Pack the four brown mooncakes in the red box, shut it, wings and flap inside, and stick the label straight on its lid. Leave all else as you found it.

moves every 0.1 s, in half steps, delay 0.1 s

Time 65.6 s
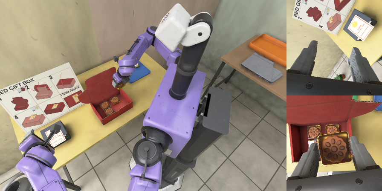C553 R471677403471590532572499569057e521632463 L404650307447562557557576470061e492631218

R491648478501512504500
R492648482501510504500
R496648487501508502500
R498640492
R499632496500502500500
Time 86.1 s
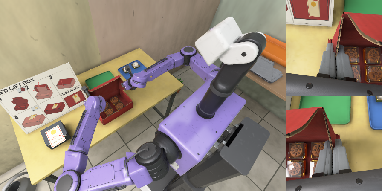C553 R477694416452573549571499570006e574644435 L433694382462573557584501554007e448655267

R504522478523530525500 L522522491530472516500
R508526476527520527500e458508473 L521526487531480520500
R511530479531512529500 L518530484535488525500
R514534480537506529500 L517534483535496528500
R514536482538502528500 L515536484535500530500
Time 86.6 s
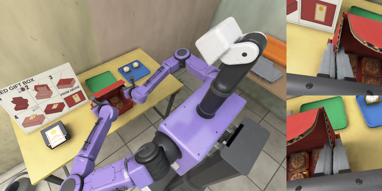C553 R478697411450554568582503558006e565644430 L437697379444553564574497567007e450660263

R514538485540498526500 L512540484534504532500
R513540488540496526500 L511540485535506533500
R513540491541494525500 L509542486533508535500
R513538491540494524500 L509540486531508534500
R507528493530494516500 L508530491523506525500
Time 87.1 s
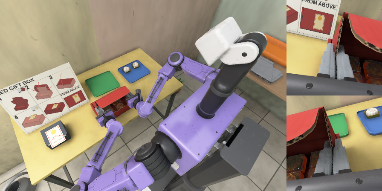C553 R481704408441524577580503560006e556645423 L440704376438523575576497565007e455665257

hold
hold
hold
hold
hold
L500502500499500501514
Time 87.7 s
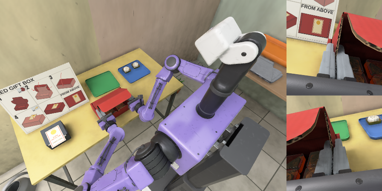C553 R482707408439512578579501562006e552647418 L440707375438512577578499563007e457669257

hold
hold
L500500500
L509498489499500499500
L527496468497500497500e504486472
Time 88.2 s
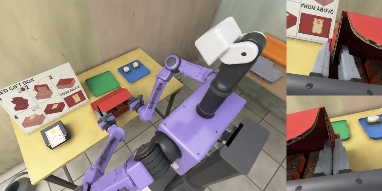C553 R482707408439513578579501562006e552647418 L440707375438512577578499563021e457669257

L543492446493500495500e507474456
R500500500 L552490432492500494500
L527494428492500494500
L479504425491500492500
L437502441483504493500
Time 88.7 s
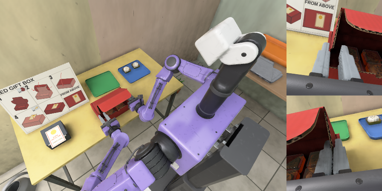C553 R482707408439513578579501562006e552647418 L448706364438517577578499563021e458664250

R500500500 L421484468478512496500
L429458504469520498500
L440436532465526499500
L450424547460530500500
L453416552460532500500
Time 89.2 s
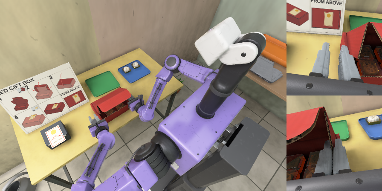C553 R482707408439513578579501562006e552646418 L434701361447533578584509554021e457648243

L457416554462532502500
L463418554463532501500
L478426554465534499503
L497440551463536498500
L524456548465538497504
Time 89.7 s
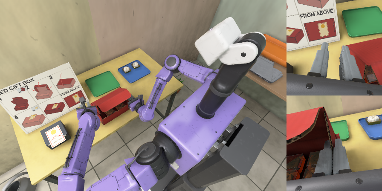C553 R482707408439512578579501562006e552646418 L426685372462552576593521531023e454644246

L548470545465540497500e473512556
L568484544468542497505
L581492540469542495500
L588500539469542495505
L593502538468540494500
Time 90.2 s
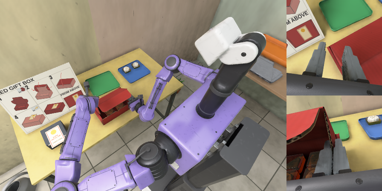C553 R482707408439512578579501562006e552646418 L436680380484570570597522501038e449646257

L593502538468540494505
L593500538469540495500
L591500537469540495505
L593500535469542495500
L592500534471542494504e493492600
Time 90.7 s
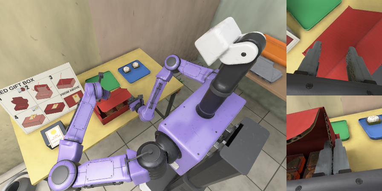C553 R482707408439512578579501562006e552646418 L455680388504583555594516470048e444645273

L592500534471540494500e498490603
L585502532471540494503e504490604
L578506530469540495500
L564514524469540495500
L550524517469540495500
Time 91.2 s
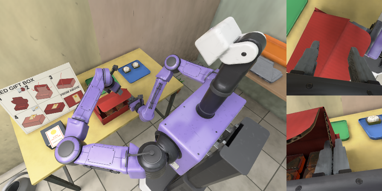C553 R482707408439512578579501562006e552646418 L471681394519592533582503443055e444643293

L536530511471540494500
L528534507471540494500
L521530505475534496500
L512520505483522496500
R500500500500500500514
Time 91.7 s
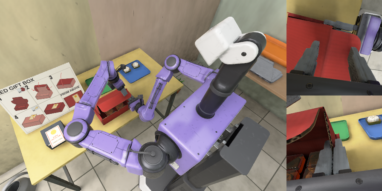C553 R482707408439512578579501562006e552646418 L478687397528596507563487424055e448640310

L500502500
hold
hold
R509498489
R526496466496500498500
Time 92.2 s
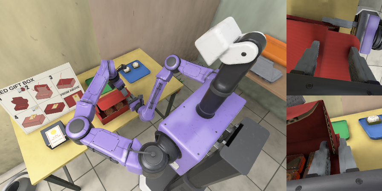C553 R482707408439512578579501562020e552646418 L478687397529595505562485423055e448640311

R542492444495500497500
R554490431493500495500
R562494456493500493500
R575506506492500491500
R569510559491494490500
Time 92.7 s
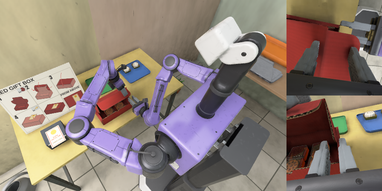C553 R491706398439517577578501562020e548642415 L478687397529595506562485423055e448640311

R545502593491484490500
R514490606492470491500
R487478605493460493500
R469476597493454493500
R462480584495452491500
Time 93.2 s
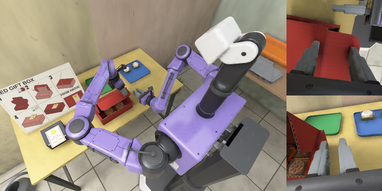C553 R496705416429525566568499573020e568639432 L478687397529596506562485423055e448640311

R459492568495452488496
R460504551495452483500
R460514536496452480497
R460520525496454477500
R461524519496454477500
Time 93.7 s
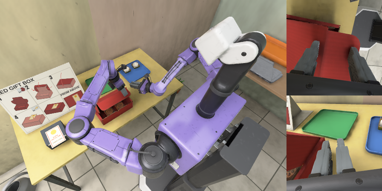C553 R488704428415534540542497591013e589633440 L478687397529596506562485423055e448640311

R461526516496454477500
R461528513496454477496
R461528513497454476500
R461528513497454476500
R464526513497456476500
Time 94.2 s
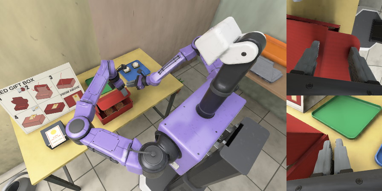C553 R480710431413548513512495599009e591630440 L478687397529596506562486423055e448640311

R465526515497456476500
R467526514497456476500
R468526515497456476491
R469528514497454476500
R474522513497462481500
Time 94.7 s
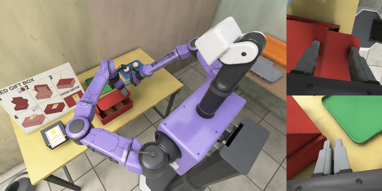C553 R473715434422562487481497598000e585632439 L478687397529596506562486423055e448640311

hold
hold
R500500500500496497500
hold
R500500500
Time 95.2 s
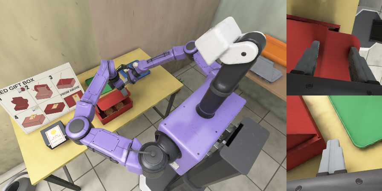C553 R471717435430567476468500595000e580637438 L478687397529596506562485423055e448640311

hold
hold
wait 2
R486514491 L501506499509500508500
R473528484 L501510499518500514500
R467536475 L500514500524500521500
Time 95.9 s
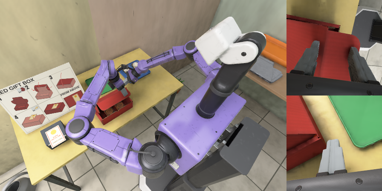C553 R470718435430567476467500595000e578638437 L478688397527596507563488423055e448640309

R472532474 L500516500527502521500
R483520481 L499518501528502523500
L500520503528500523500
L497524505527500521500
L494528508526500520500
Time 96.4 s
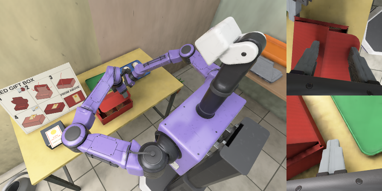C553 R465723431430567476468500595000e574641435 L478691397514596523562509422055e446642304

L491536511520500517500
L491544511518500514500
L489548512512500511500
L491550511509500508500
L495548507509500508500e503532492
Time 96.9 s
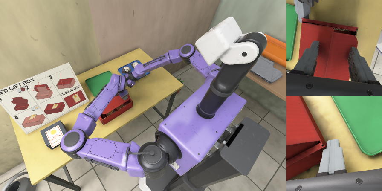C553 R465723431430567476468500595000e574641435 L477697398504593536560527425055e445645300

R500502500 L500548500511500509500
L505548493511500509500
L506546489508500506500
L506536492
L503522495501500501500
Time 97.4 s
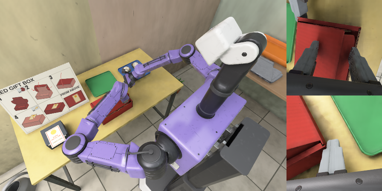C553 R465723431430567476468500595000e574641435 L478705398499590543558535427057e446651297

hold
hold
hold
L509516489496498496530
L518528478492498494500
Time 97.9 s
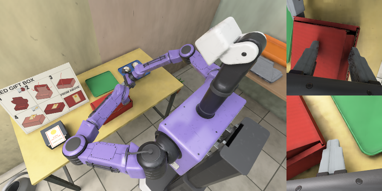C553 R466723431430567476468500595000e574641435 L478708397498590544558537427056e446652296

L523542474487498488500
L517544480484498488503
L512546487485500489500
L506540492491500492500
L503528495
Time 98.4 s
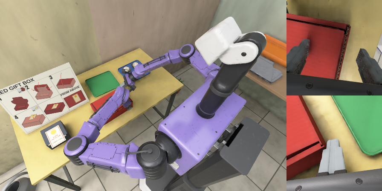C553 R466723431430567476467500595000e574641435 L481715394503593537561528426088e446654297

hold
hold
hold
hold
R508472506 L496468498
R518444511500502500500e529460514 L486438494500498503491
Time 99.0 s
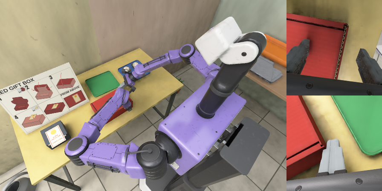C553 R466723431430567476468500595000e574641435 L482717393504593536561527425088e447655297

R523418511500504500500e535434515 L450426480508496512500
R526412499500506500500 L416442462516494521482
R517418471500512497500 L381466448522494528500
R508426440500520494500 L363480439526492533491
R504434417501526492500 L355486436528492534500e506490369
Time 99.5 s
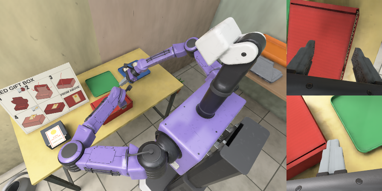C553 R469710431429567478470500596000e579629437 L471707389495591542560536429070e444649288

R504442411502530490500 L355488433529492536491
R507460435502524493500 L355486433529492536500
L358486433529492536492
L360486432528490534500
L367488428528492534497
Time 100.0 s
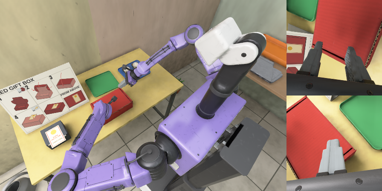C553 R470700417430570490486500599000e571605426 L443705376473577558552562442044e447647263

R500500503 L380492416525492531500
L397496399524492530500
L418502380521492527500
L434506369520494525500
L446510361518494524500
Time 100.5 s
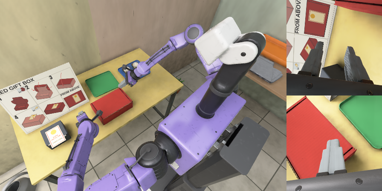C553 R470700417430570491487500599000e571604425 L419703359455558567540581457041e455642244

L452512355517496522500
L453514354517496522500
L453518357516496521495
Re500500500 L444534373517494519500e558526454
L437550396516494518500
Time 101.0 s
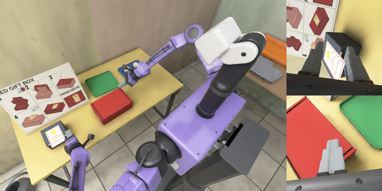C553 R470700417430570490487500599000e571604425 L409705331444542572527591468041e469636228

L452546433512498513500
hold
hold
L500502497501500501500
hold
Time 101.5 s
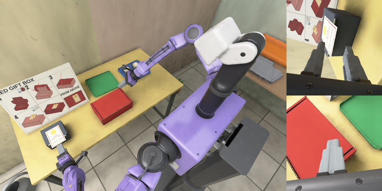C553 R470700417430571491487500599000e571604425 L400712318440531573520595476036e472640226

hold
hold
R500500500
hold
L500498500
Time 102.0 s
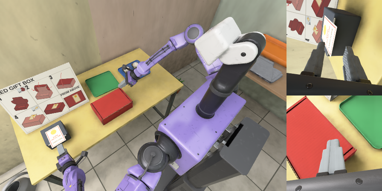C553 R470700417430570491487500599000e571604425 L401712317439531573520595476036e472640226

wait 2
L483502517
L468504534500502500500
L458506546
L459508544
L471504534
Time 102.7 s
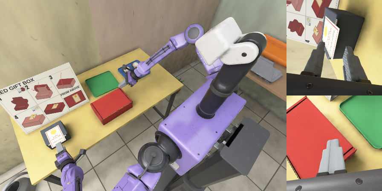C553 R470699417430570491487500599000e571604425 L397713321440531574519595476036e468641230

L483502520
L492500509
hold
hold
L500500500500500500464
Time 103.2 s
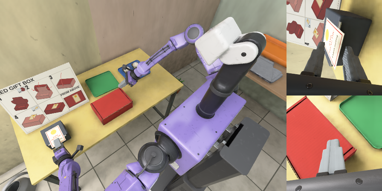C553 R470699417430570491487500599000e571604425 L393713326440531574519595476036e463641234

hold
hold
hold
hold
hold
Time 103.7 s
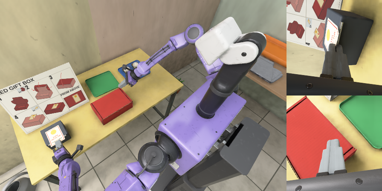C553 R470699417430570491487500599000e571604425 L393713326440530574519595477000e463641234

L507492493
L512478487
L517454480
L525432477
L536428495
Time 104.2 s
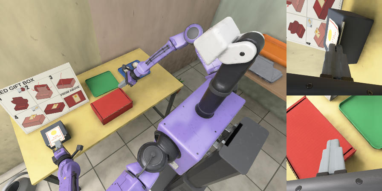C553 R470700417430571490487500599000e571604425 L394710324440531574520595476000e466641231

L551438521501502501500
L572462554505502503500
L589482579507502505500
L602498594507500505500
L607504600507500505500
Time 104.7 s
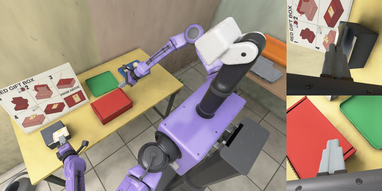C553 R470700417430570490487500599000e571604425 L404700329440529575518596478000e472639226

L607508600505500506500
L607508600507500507500
L609508601508500506500
L609508601508500506500
L609506601507500505500e423526624
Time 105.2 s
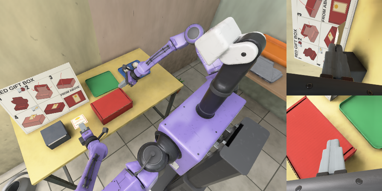C553 R470699417430571491487500599000e571604425 L425701349439523576514597482000e460641237

L609508601507500505500e431534636
L609506601507500505500e446548644
L609508601507500505500e458552652
L609506601507500505500e475558656
L610506600507500505500
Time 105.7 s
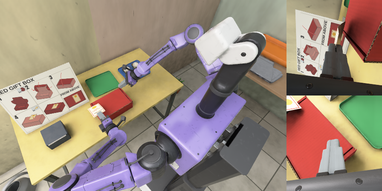C553 R470700417430571491487500599000e571604425 L446702369438517577510599487000e447648264

L610506600507500505500
L605506594507500505500
L578504570
hold
hold
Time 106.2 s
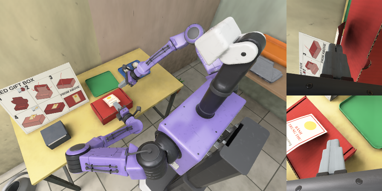C553 R470700417430570491487500599000e571604425 L467703388438511577507599491000e447659293

hold
L500500500
hold
R485506489 L501508499
R455518470500498500500 L504522496500498500500
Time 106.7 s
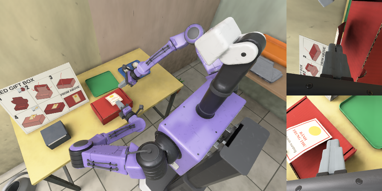C553 R470700417430570491487500599000e570604425 L469704389438511578507599492000e448660296

R426528450 L506536492
R409536439501496499500 L505544493e514530506
R415540444 L502538496500498500500
R437548457 L501524499
R463548474
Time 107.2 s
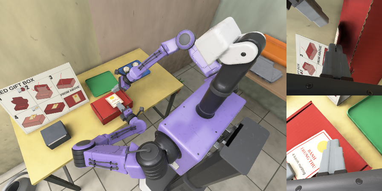C553 R458705409430571490485500599000e558609419 L469710388437511577507599492000e450664297

R484544488
R495532497 L500502500
R499520499
hold
hold
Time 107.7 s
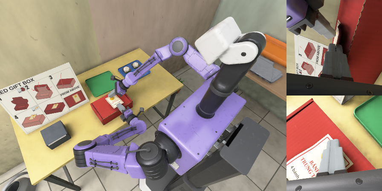C553 R453712406430571489485500599000e553616416 L470711389437511577507599492000e450665297

L500500500500500500512
hold
hold
hold
L506498492
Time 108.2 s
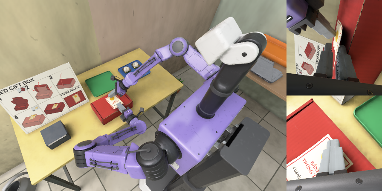C553 R453712406430571490485500599000e553616416 L470711388437511577507599492013e450665297

L518492476
L523488469497500497500
L517486477489500491500
L501486499480500483497
L486486518470500476500
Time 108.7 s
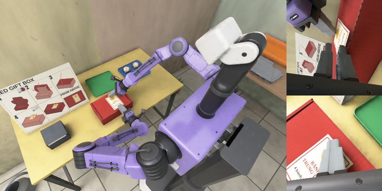C553 R453712406430571490485500599000e553616416 L473710385437513576508599490013e450664295

L473490532466502474500
L463494543469502474500
L453502555476502479491
L444512569e499488514
L448524565
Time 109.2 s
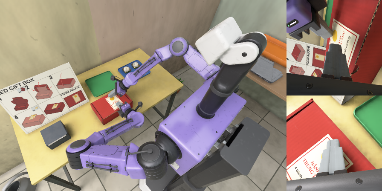C553 R453712406430571490485500599000e553616416 L468708390441537572523593471000e447656294

L465534545
L488534516
L511526488
L523514472
L532510461
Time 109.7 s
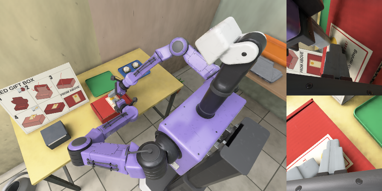C553 R453712406430571490485500599000e553616416 L462713398442540571525592469000e447657297

L534510457
L535510455
L535510455e501512483
L537510454e500510484
R505506493 L531510459e501510486
